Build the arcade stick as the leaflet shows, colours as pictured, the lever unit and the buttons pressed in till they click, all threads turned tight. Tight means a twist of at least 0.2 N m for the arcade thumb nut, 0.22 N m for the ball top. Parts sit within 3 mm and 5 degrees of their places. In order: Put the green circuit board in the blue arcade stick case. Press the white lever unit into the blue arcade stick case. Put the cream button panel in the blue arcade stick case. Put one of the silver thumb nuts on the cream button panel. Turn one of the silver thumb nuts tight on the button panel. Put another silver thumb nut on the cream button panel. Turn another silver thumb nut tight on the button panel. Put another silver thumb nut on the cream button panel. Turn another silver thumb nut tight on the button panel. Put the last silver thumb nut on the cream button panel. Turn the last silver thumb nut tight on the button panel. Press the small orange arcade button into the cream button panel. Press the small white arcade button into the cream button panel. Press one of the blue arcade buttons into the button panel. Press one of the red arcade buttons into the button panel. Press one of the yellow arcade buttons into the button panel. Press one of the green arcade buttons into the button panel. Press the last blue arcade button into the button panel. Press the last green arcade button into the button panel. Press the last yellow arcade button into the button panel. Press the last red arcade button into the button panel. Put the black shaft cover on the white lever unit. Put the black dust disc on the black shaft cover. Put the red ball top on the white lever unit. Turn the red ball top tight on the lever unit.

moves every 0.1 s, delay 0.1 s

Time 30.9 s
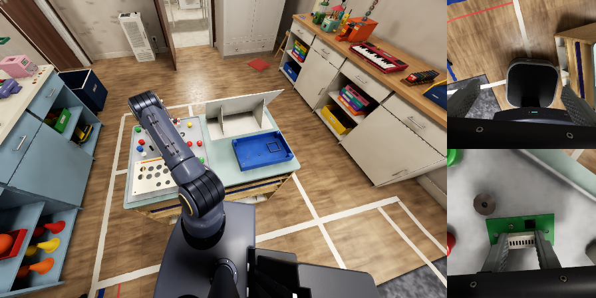C557 R397691402500600500565500576035e438592348 L385603212500600500512500599110e450538168 E417557

R516470493501502500500
R530474487500504500500
R541483481500505500500
R549490478500506500500
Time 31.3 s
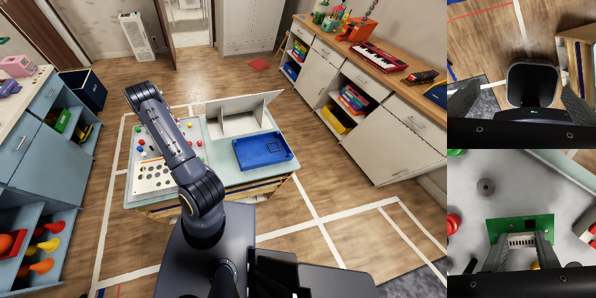C557 R403681399500600500567500574035e442580345 L385603212500600500512500599110e450538168 E417557

R550493477500506500500
R553495476500506500500
R553495476499506500500
R551495476499507499500
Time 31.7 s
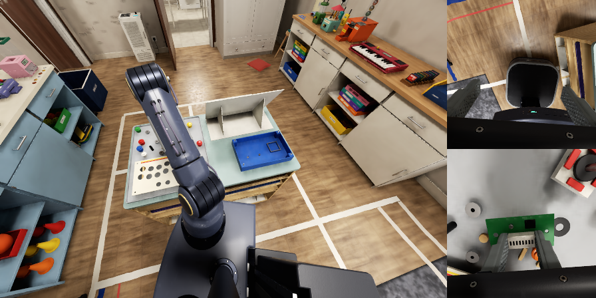C557 R424678390499600501573500568035e453565341 L385603212500600500512500599110e450538168 E417557

R553495476500507499500
R553495477500506500500
R554495478500506500500
R553495479500506500500
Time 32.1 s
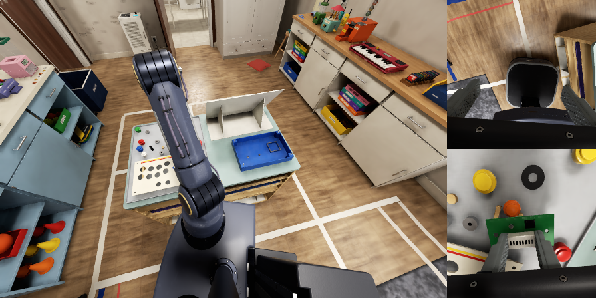C557 R445677380500600501579500561035e464555337 L385603212500600500512500599110e449538168 E417557

R552496481500506500500
R554497482499507500500
R555497484499507499500
R555497485500507499500
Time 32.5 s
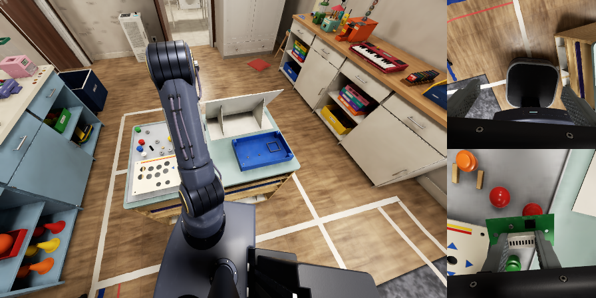C557 R467675373499600500585500553035e475549333 L385603212500600500512500599110e449538168 E417557

R556498486500506500500
R557499488500506500500
R556499490500506500500
R556499491500506500500
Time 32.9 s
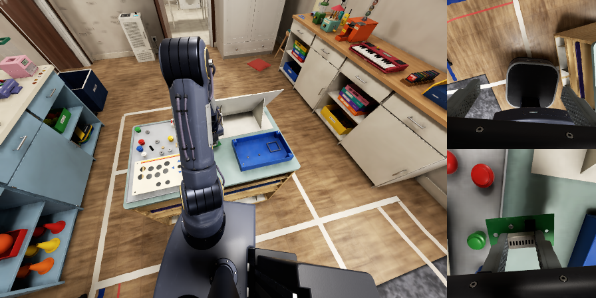C557 R490675367500600500589500545035e483547331 L385603212500600500512500599110e449538168 E417557

R556499491500506500500
R556499492500506499500
R557499492500507499500
R558500492500507500500
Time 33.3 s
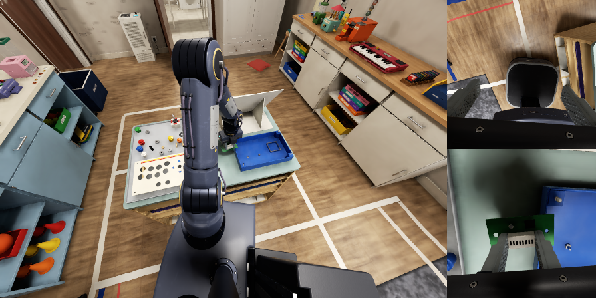C557 R513675364500600500593500537035e489548332 L385603212500600500512500599110e449538168 E417557

R555500492500506500500
R553499492500506499500
R547499493500505499500
R535500495500504500500
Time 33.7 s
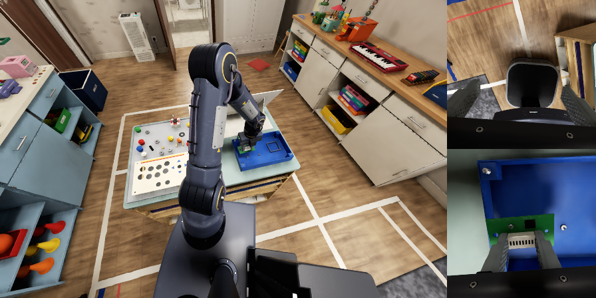C557 R536675361500600500596500528035e497553337 L385603212500600500512500599110e449538168 E417557

R522500496
R511499498
hold
hold
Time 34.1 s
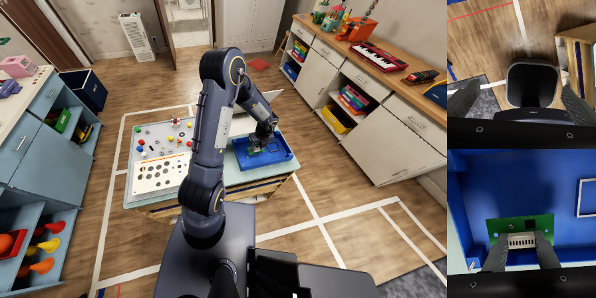C557 R546675359500600500597500525035e502555339 L385603212500600500512500599110e449538168 E417557

R499499499500501500500
hold
hold
hold
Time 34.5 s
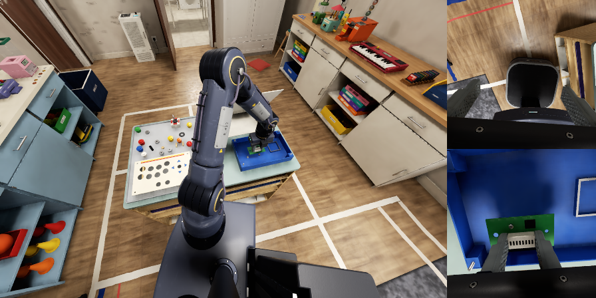C557 R546675359500600500597500524035e501555339 L385603212500600500512500599110e449538168 E417557

hold
hold
R500500500
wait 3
R499505498
R498512497
R498519497
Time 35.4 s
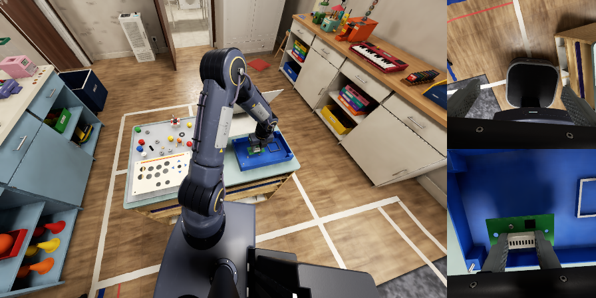C557 R546676359500600500597500524035e502556339 L385603212500600500512500599110e449538168 E417557

R498521498
R499518498501499500500
R500514498
R500511499
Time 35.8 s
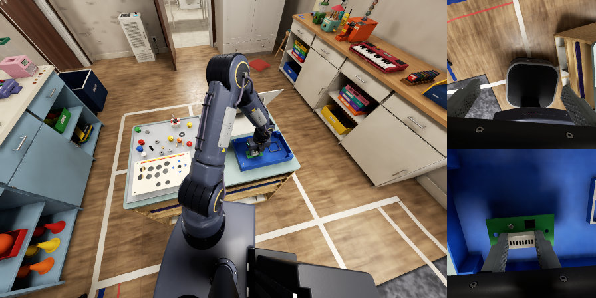C557 R545684359500600500597500525035e505560343 L385603212500600500512500599110e449538168 E417557

R500511499
R500510499
R500509499
R500505500
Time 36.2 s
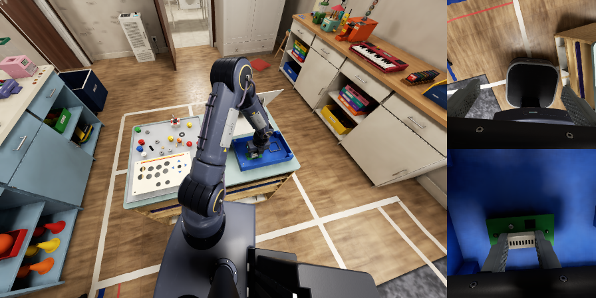C557 R545689358500600501597500525035e507563345 L385603212500600500512500599110e449538168 E417557

hold
hold
R500500500500500500511
hold
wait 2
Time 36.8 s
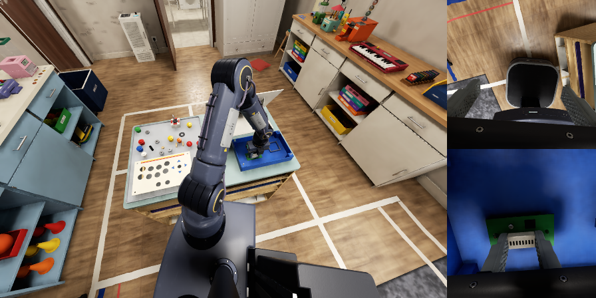C557 R545690359500600500597500525035e507564345 L385603212500600500512500599110e449538168 E417557

hold
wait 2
R500493499
R499485499500500500532
R495471499
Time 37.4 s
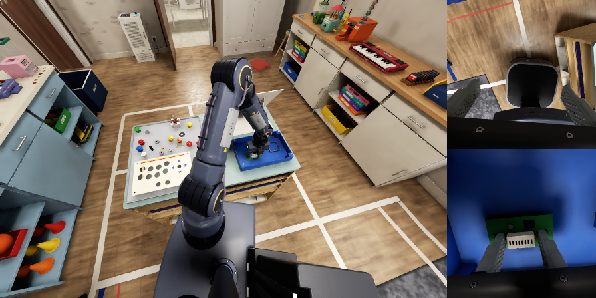C557 R545689358500600500597500525044e507564345 L385603212500600500512500599110e449538168 E417557

R488463498
R475469498
R462479499
R452487499499501500500
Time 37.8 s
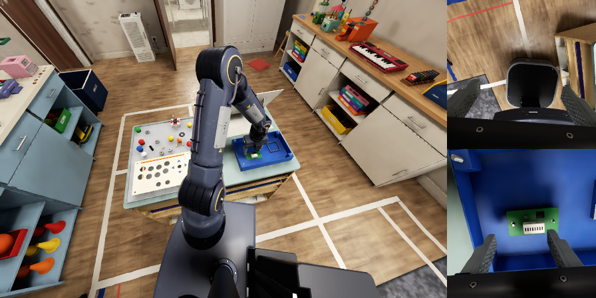C557 R538676358500600501597500525075e500555338 L385603212500600500512500599110e449538168 E417557

R447491498
R446492497500501500500
R445492497
R447492498500501501500
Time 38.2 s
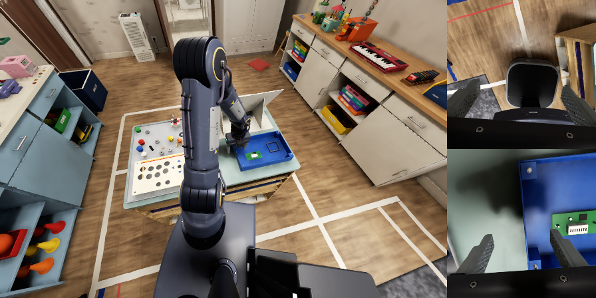C557 R516673358501600500597499523076e490547330 L385603212500600500512500599110e449538168 E417557

R446493499
R445493500500501501500
R445493502
R447493507500502500500
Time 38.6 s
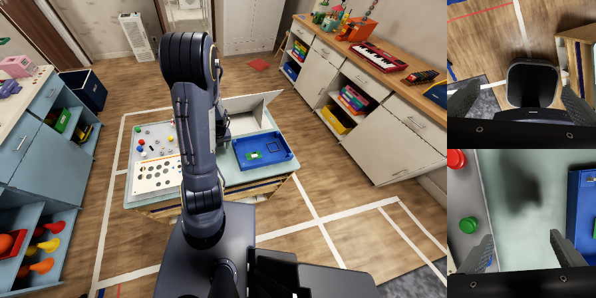C557 R493670358500600500597500523076e486542322 L385603212500600500512500599110e449538168 E417557

R448493511
R448494517
R450495522500501501500
R454496528
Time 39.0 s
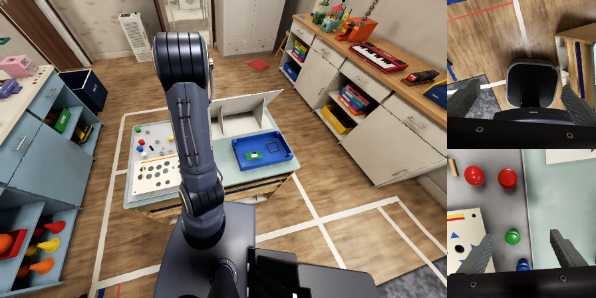C557 R471667364501600500598499521076e483542322 L385603212500600500512500599110e449538168 E417557

R457496532500501501500
R460497537500501501500
R463498540
R467498543501501500500
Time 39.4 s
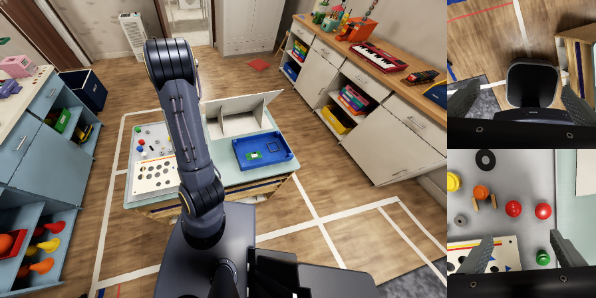C557 R453666378500600500598500520076e474547329 L385603212500600500512500599110e449538168 E417557

R469498544501501500500
R470498544
R470499545500501501500e483529525
R470499545
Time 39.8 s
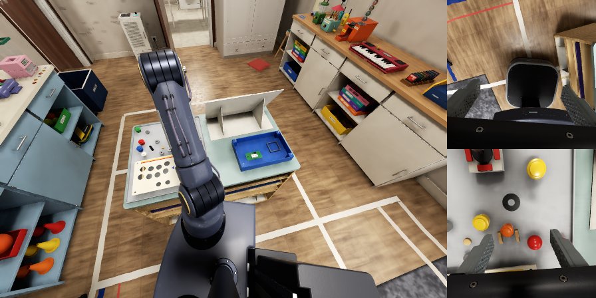C557 R440666396501600500598500519076e465557339 L385603212500600500512500599110e449538168 E417557

R471499544
R472498542501501500500
R474498538
R481498528
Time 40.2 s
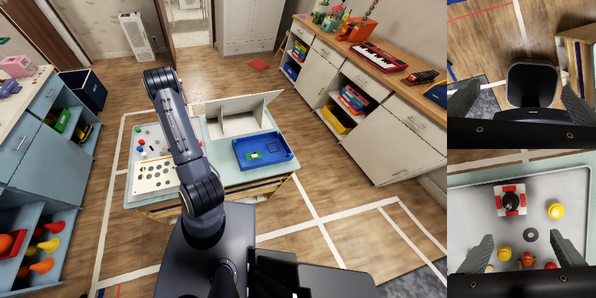C557 R428666414501600499599500517076e457572349 L385603212500600500512500599110e450538168 E417557

R489498518
R496498508
hold
hold
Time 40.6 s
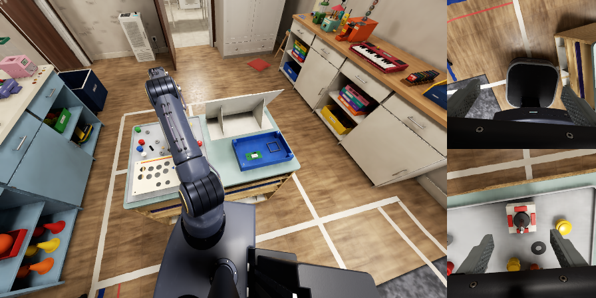C557 R423666421500600500599500517076e454582353 L385603212500600500512500599110e450538168 E417557

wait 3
R501498500
hold
R501498499
hold
hold
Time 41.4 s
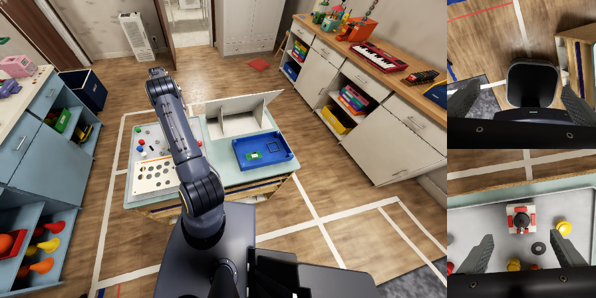C557 R424666421500600500599500517076e454582353 L385603212500600500512500599110e450538168 E417557

R501504499
R501510499
R501520498
R501527498
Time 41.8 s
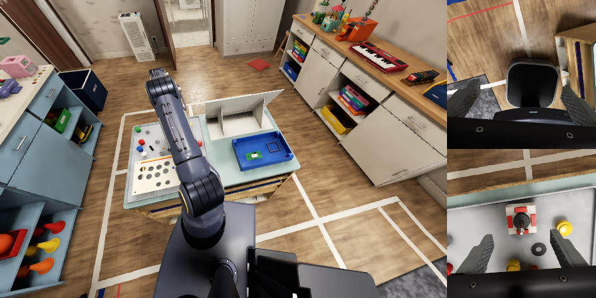C557 R424668421500600500599500517076e454583354 L385603212500600500512500599110e450538168 E417557

R501530498
R501527499
R501524499501501501500
R501523499
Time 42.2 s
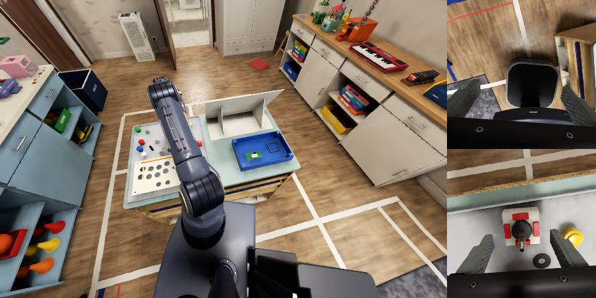C557 R424679421500600500599500517076e452588355 L385603212500600500512500599110e450538168 E417557

R501519499
R500512500500500500460
R500506499500500500460
R501502499500500500460
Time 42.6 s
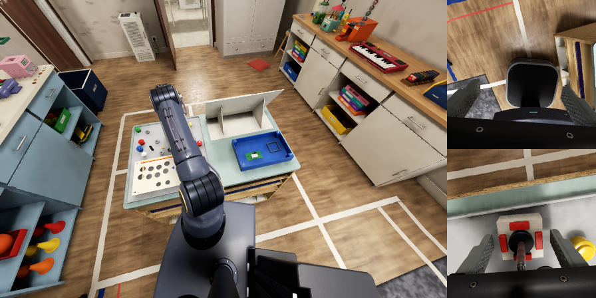C557 R424688421500600500599500516076e452592357 L385603212500600500512500599110e450538168 E417557

hold
R501499499500500500460
R500499499500500500490
R500499499500500500490
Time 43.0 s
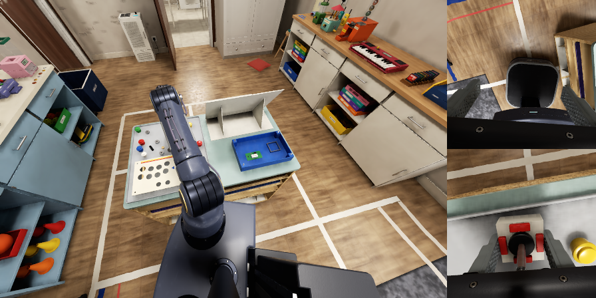C557 R424689421500600500599500516055e452593357 L385603212500600500512500599110e450538168 E417557

R500499499500500500490
hold
hold
R501499499
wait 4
R501492499
R502485497
R506479490
R511477480
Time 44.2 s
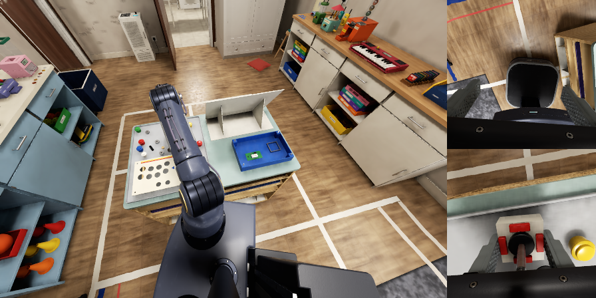C557 R424686421500600500599500516055e452591356 L385603212500600500512500599110e450538167 E417557

R519480468500499500500
R525485458
R528489453
R529488452
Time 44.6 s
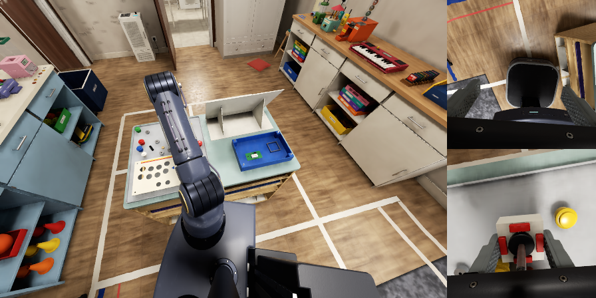C557 R431679409500600500599500517055e456575350 L385603212500600500512500599110e450538168 E417557

R532489453499499500500
R535489456
R540490461500499500500
R544491465
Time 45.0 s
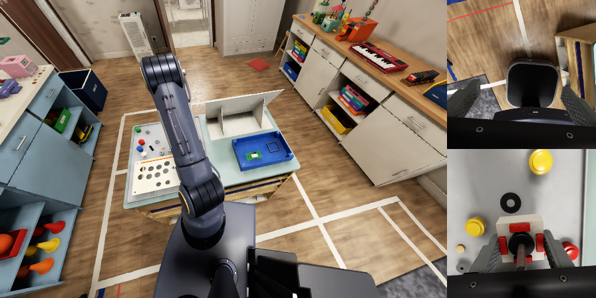C557 R444675390500600500598500518055e465559341 L385603212500600500512500599110e449538168 E417557

R548492470
R549492476499499499500
R552493482
R556494486
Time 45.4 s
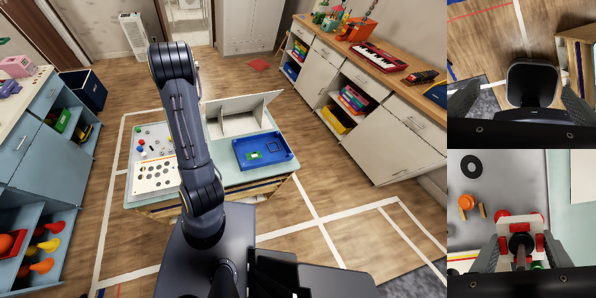C557 R462672378500600500598500519055e475550333 L385603212500600500512500599110e449538168 E417557

R555495493500499500500
R557496497
R556497499
R557497500
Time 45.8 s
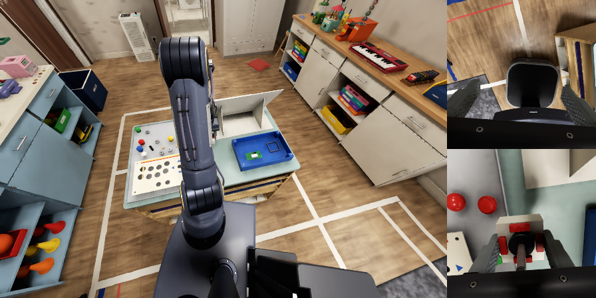C557 R485670374500600500598500520055e483547330 L385603212500600500512500599110e449538168 E417557

R556496501500499500500
R558497500
R556497500
R557497500
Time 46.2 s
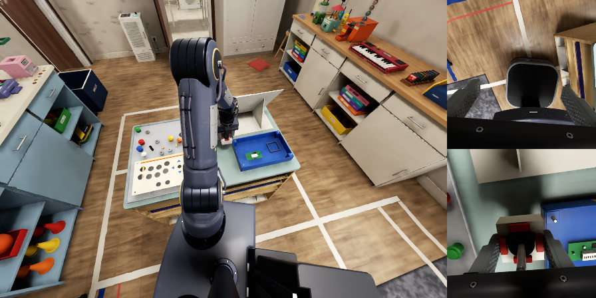C557 R508669375500600500598501521055e488548332 L385603212500600500512500599110e449538168 E417557

R557496500501499499500
R555496500
R557497500500499500500
R556497500
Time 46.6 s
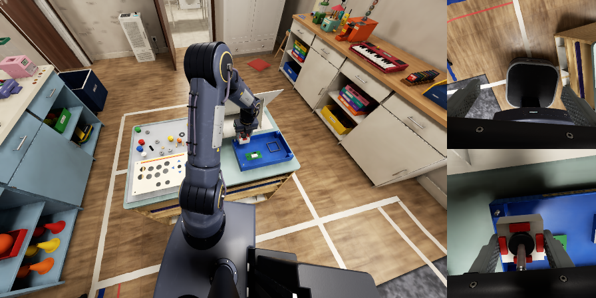C557 R532668375500600500598500522055e495552336 L385603212500600500512500599110e449538168 E417557

R557497500
R555497500501499499500
R555497500e530518507
R554497499e531520506
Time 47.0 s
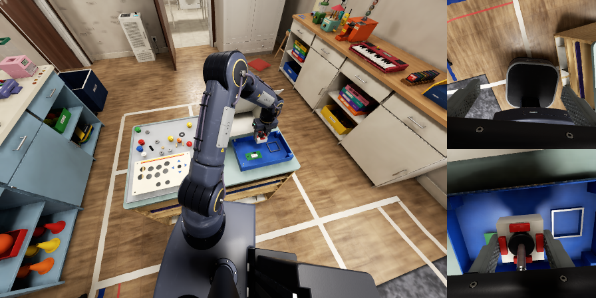C557 R555668375500600500597500523055e504559342 L385603212500600500512500599110e449538168 E417557

R546502499500500500500e525523510
R533508500e517522512
R519513500500499499500
R509513499
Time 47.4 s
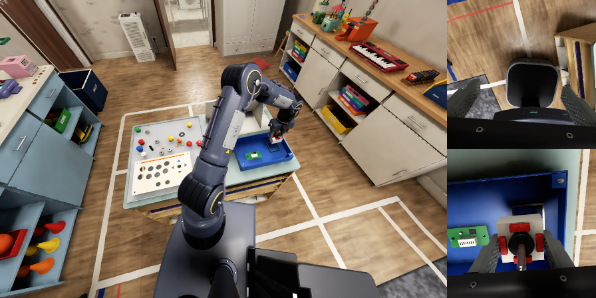C557 R573669376499600500597501524055e515568346 L385603212500600500512500599110e449538168 E417557

R502508499
R500502499
hold
hold
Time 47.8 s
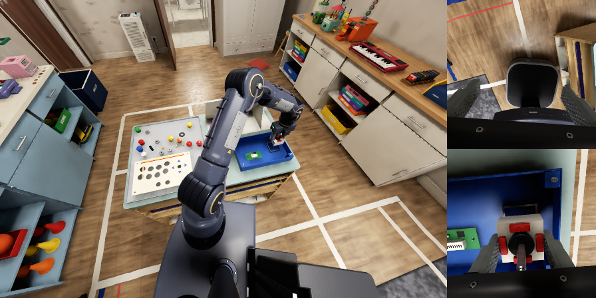C557 R576673375500600500597500524055e517571347 L385603212500600500512500599110e449538168 E417557

hold
hold
hold
R499499500
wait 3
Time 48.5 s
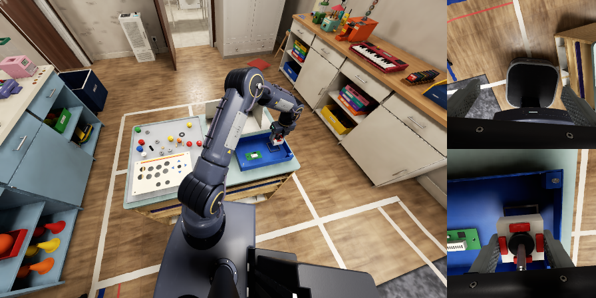C557 R575673376500600500597500524055e517571347 L385603212500600500512500599110e449538168 E417557

R500505498
R500511498
R500517498
R500519498
R500519498
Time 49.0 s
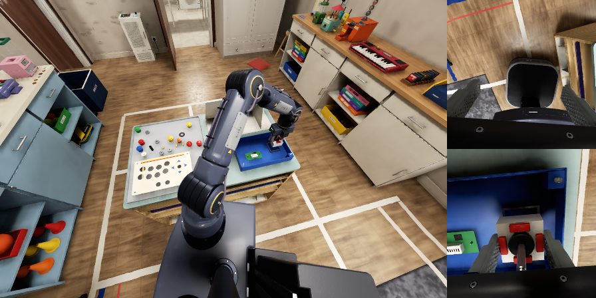C557 R575677375500600500597500524055e518573348 L385603212500600500512500599110e449538168 E417557

R500516498
R500513499
R500513499
R500513500
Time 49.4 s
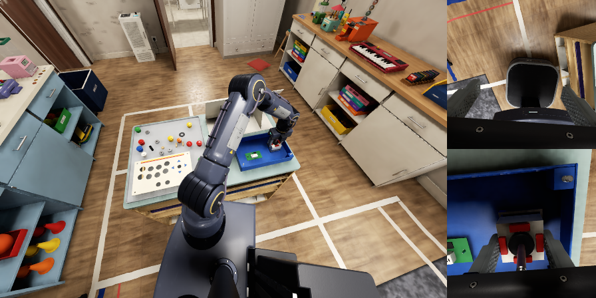C557 R575685375500600500597500524055e520577349 L385603212500600500512500599110e449538168 E417557

R499514499500500501500
R499512499
R499515499
R499515499
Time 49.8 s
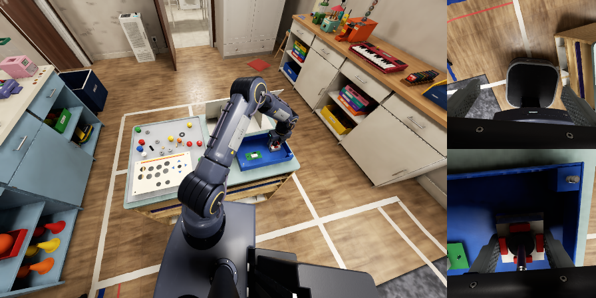C557 R576688376500600500597500524055e521580351 L385603212500600500512500599110e449538168 E417557

hold
R499511499
R499506499
R499501499
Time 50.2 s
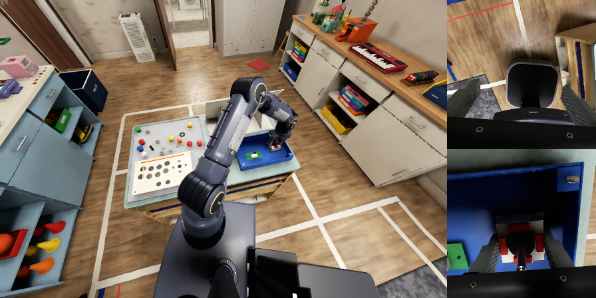C557 R576688376500600500597500524055e522580351 L385603213500600500512500599110e449538168 E417557

R499497499
hold
R499496499
hold
hold
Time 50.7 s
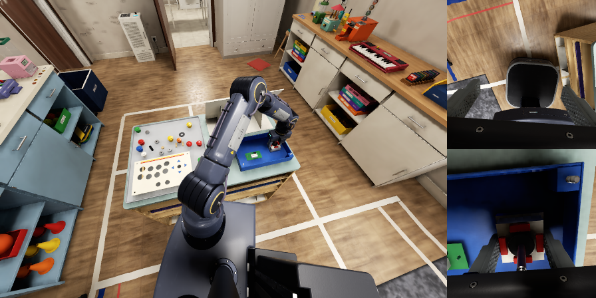C557 R575688375500600500597500524055e521579350 L385602212500600500512500599110e449538168 E417557

R499498499500500500515
R499499499
R499500499
hold
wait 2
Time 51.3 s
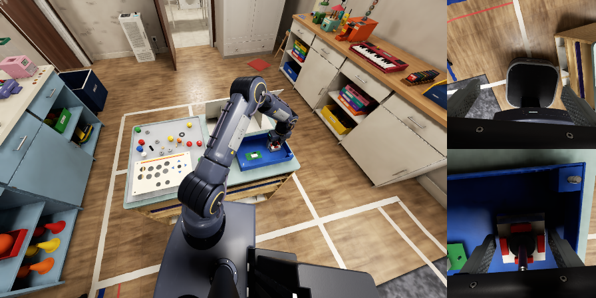C557 R575688375500600500597500524070e521579350 L385603212500600500512500599110e449538168 E417557

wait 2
R500492499
R500483499
R499469498
R496459497500500500462
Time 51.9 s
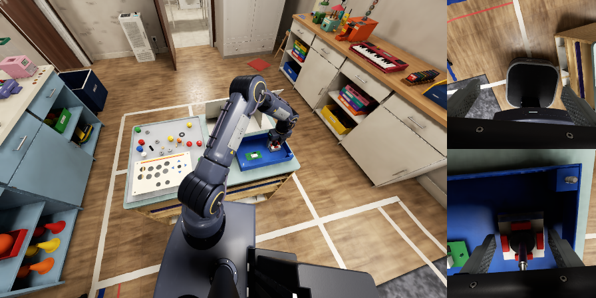C557 R575685375500600500597500524070e520577349 L385603212500600500512500599110e449538168 E417557

R486457493
R476462489
R463474483
R454486479
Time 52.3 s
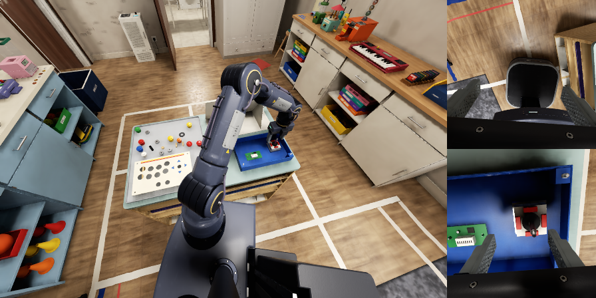C557 R570669373500600501597500524068e512565344 L385603212500600500512500599110e449538168 E417557

R449495477
R448498477
R449500477
R449500477
